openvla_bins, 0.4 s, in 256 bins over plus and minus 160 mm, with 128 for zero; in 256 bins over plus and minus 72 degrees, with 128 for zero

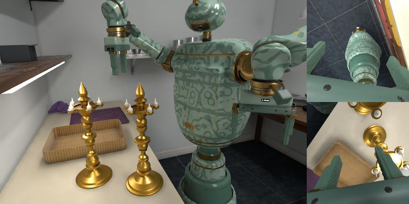R -128 -119 718, 3 96 29, -30 28 -91, 60. L 281 91 506, 3 96 29, -93 -7 35, 110. Base. Camera 523, -3 -96 -28

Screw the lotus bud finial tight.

done
